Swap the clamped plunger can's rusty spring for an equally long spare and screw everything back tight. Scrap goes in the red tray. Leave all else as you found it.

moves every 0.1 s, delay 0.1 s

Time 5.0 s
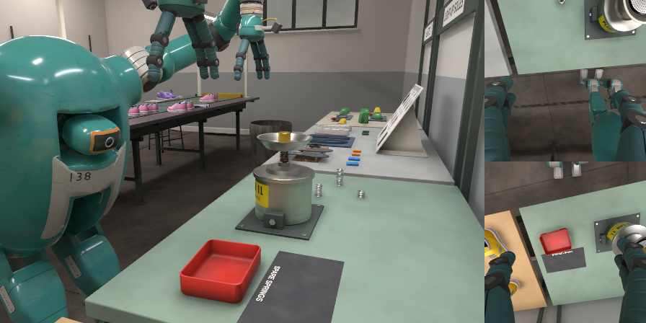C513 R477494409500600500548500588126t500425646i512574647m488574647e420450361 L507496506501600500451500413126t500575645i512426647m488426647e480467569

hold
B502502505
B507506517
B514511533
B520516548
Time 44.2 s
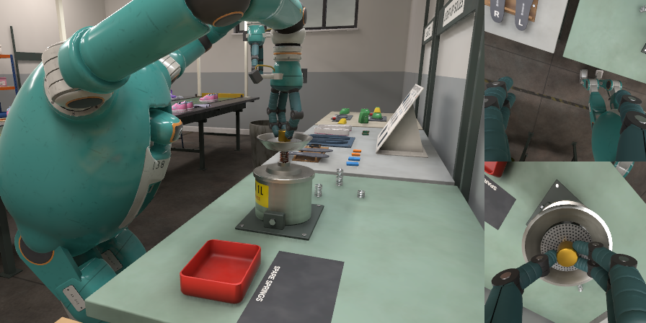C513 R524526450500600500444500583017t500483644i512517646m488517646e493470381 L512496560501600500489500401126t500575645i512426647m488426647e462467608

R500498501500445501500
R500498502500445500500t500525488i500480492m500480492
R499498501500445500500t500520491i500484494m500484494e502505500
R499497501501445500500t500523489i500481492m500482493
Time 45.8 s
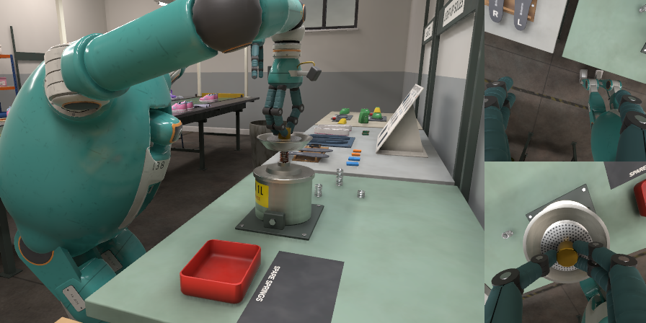C513 R524524451500600500432500426017t500483644i512517646m488517646e495476382 L513497558501600500489500401126t500575645i512426647m488426647e464466607

R503482493500502500500t500522490i500482493m500483493 L504507462
R507483484500505500500t500525488i500480491m500480492 L505509455
R511488473500508500500t500527486i500477490m500478491e489493485 L505509450
R514495463500511500500e486497479 L506509449
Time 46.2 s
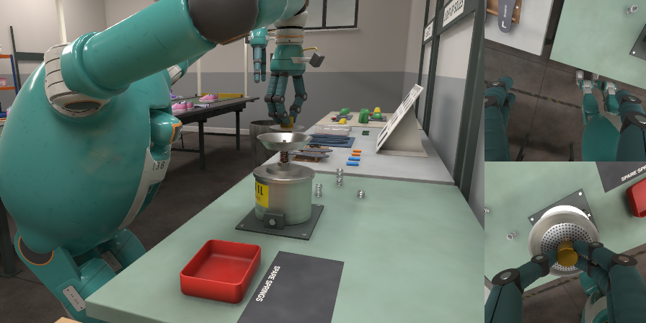C513 R527516444500600500428500431017t500483644i512517646m488517646e492473378 L515500538501600500489500401126t500575645i512426647m488426647e476459599

R516500457500513500500e486502477 L506509450
R517504455500514500500m500478490e486505478 L506509450
R517511457500513500500e486506479 L506509451
R515520462499512500500 L505509451
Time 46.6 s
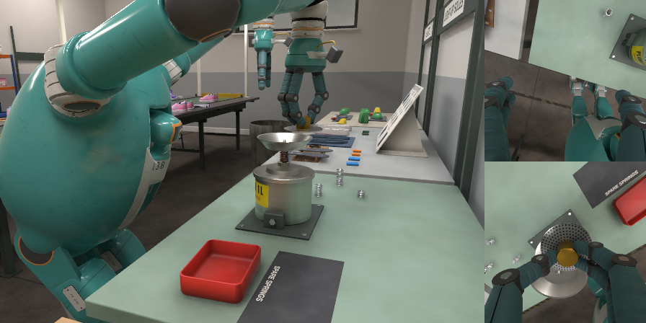C513 R533517427500600500416500445017t500483644i512517646m488517646e486475369 L517504518501600500489500401126t500575645i512426647m488426647e488453584

R512529469499511500500 L505509450500500500500
R509537475500509500500 L506509450
R508543478500508500500 L506509450e521493456
R508546480500507499500 L506509451e518495455
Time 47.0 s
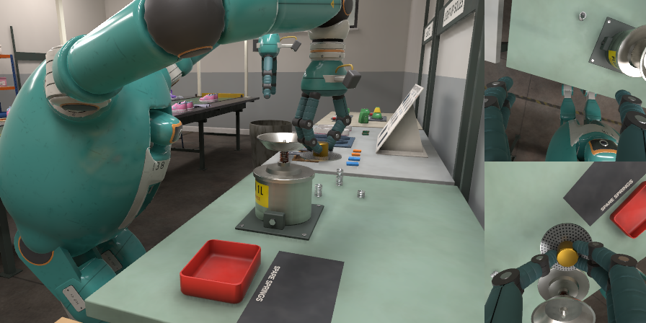C513 R538531414499600500409499459017t500483644i512517646m488517646e483482363 L519508496501600501489501401126t500575645i512426647m488426647e499449565

R507546481500507499500 L505509451e516498454
R506547482499506500500 L505510450e515502454
R505542486500505500500 L506509450e512503453
R504537490500504500500 L506509450e509504452
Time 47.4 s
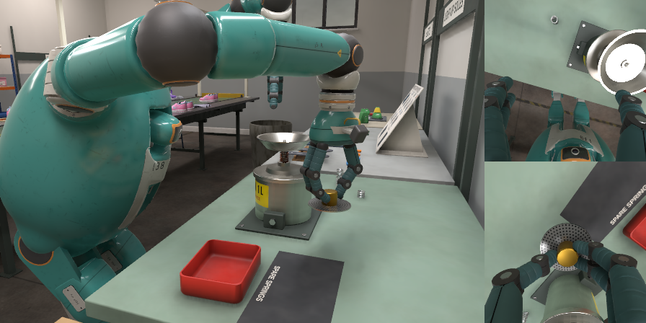C513 R541552406499600499405499468017t500483644i512517646m488517646e482490360 L521512474500600501489501401126t500575645i512426647m488426647e505449544

R502529494 L505509453e506506454
R501518497 L505508459e503507460
R500510499 L504506469
R500502500500500499500 L502503479
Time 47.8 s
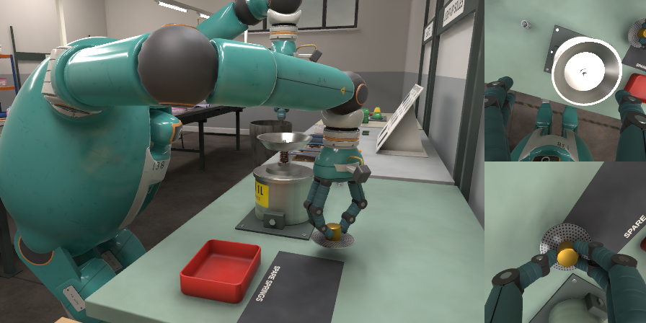C513 R542563404499600500405499470017t500483644i512517646m488517646e482494360 L523516455500600501489501401126t500575645i512426647m488426647e507452526

L501502489
L500501496
hold
L500500500
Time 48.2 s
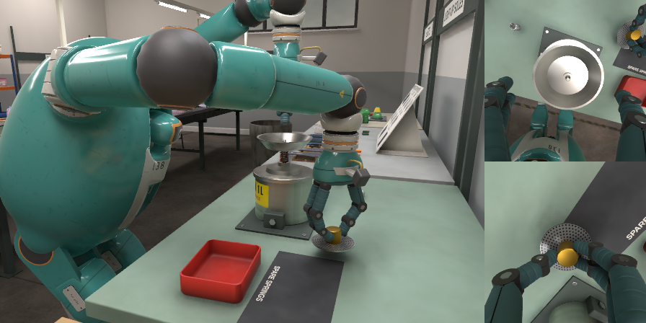C513 R542563404500600500405500470017t500483644i512517646m488517646e482494360 L524516450501600500489500401126t500575645i512426647m488426647e507453523

hold
R500500500 L500501500500500501500
R500502500 L500503500
R500505500 L500507499
R500508500 L500511498
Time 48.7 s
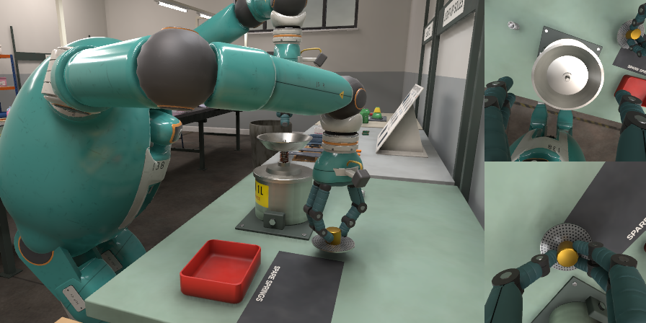C513 R542564404500600500405500470017t500483644i512517646m488517646e482494360 L524518450500600500489500401126t500575645i512426647m488426647e508454522

R500510500 L500515497
R500511500 L500517498
R500510500 L500517499
R500508501 L500515500
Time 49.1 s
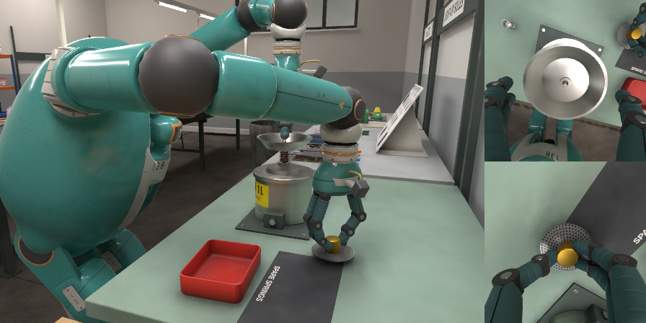C513 R542569404500600500404500470017t500483644i512517646m488517646e482497360 L524525449500600500489500401126t500575645i512426647m488426647e509457521

R500505501 L500511500
R500503500 L500508500
L500504500
hold
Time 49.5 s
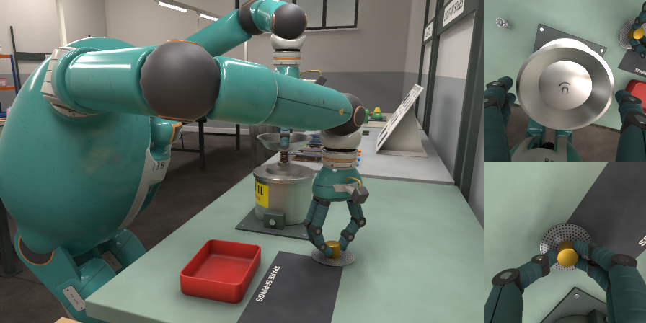C513 R542571404500600500404500470017t500483644i512517646m488517646e482498360 L524529449500600500489500401126t500575645i512426647m488426647e510459521

R499500500
hold
R500500500
Rt500514494i500488496m500489496 Lt500492500i500509500m500509500
Rt500501500i500499500m500499500 Lt500488500i500512500m500512500
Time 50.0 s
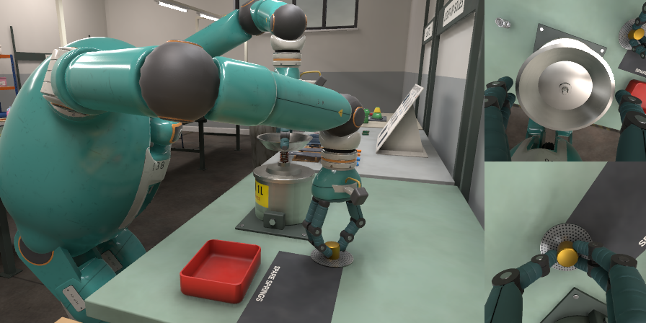C513 R542571404500600500404500470017t500483644i512517646m488517646e482498360 L524528449500600500489500401126t500575645i512426647m488426647e510459521

Rt500499500i500501500m500501500 Lt500489500i500511500m500511500
Rt500498500i500503500m500503500 Lt500499500i500500501m500500501
Rt500498500i500503500m500503500 Lt500494503i500502502m500503502
Lt500488504i500507503m500508503
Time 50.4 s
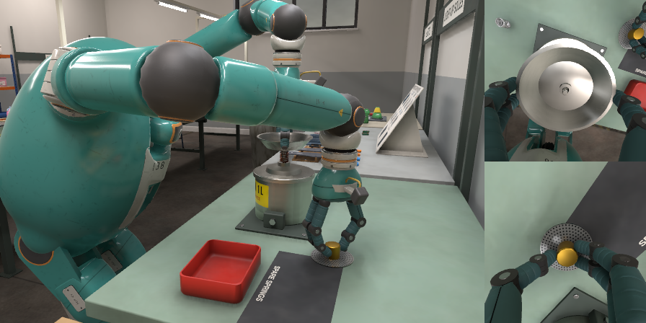C513 R542571404500600500404500470022t500480645i512520647m488520646e482498360 L524528449500600500489500401117t500568645i512434647m488433647e510459521

Li500509502m500510502
Rt500498500i500501500m500501500 Lt500487502i500511502m500511502
Ri500501500m500501500 Lm500511502
Rt500497500i500501500m500501500 Lt500487502
R500498500i500501500m500501500 L500499500
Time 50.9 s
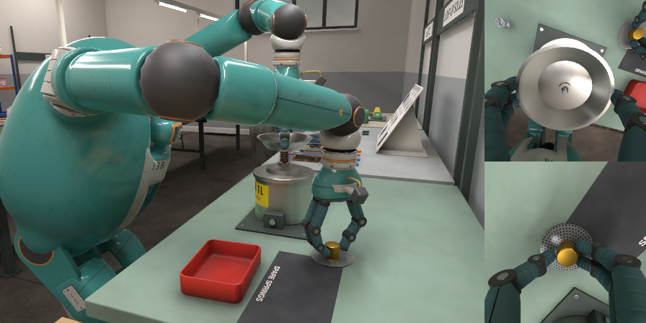C513 R542571404500600500405500470027t500478645i512522647m488522646e482498360 L524528449500600500489500401114t500566646i512435648m488435647e510459521

R500493500m500501500 L500496500
R500485501 L500490500
R499476502 L500484500
R498467505t500500501e498481500 L499480502
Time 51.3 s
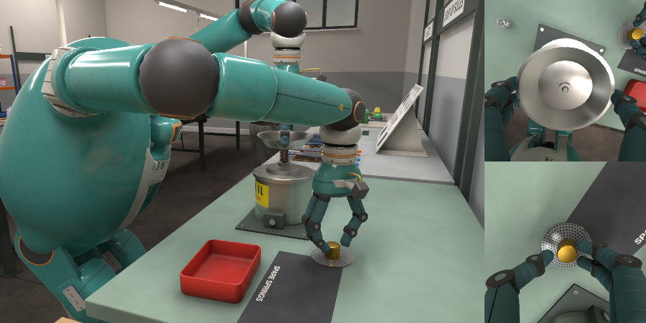C513 R542566404500600500405500470029t500476645i512523647m488523646e482495360 L524525449500600500489500401114t500566646i512435648m488435647e509457521

R497459508 L497479506
R496454513 L494481516
R494452517 L490487527e496488528
R493450519 L486493537e495488538
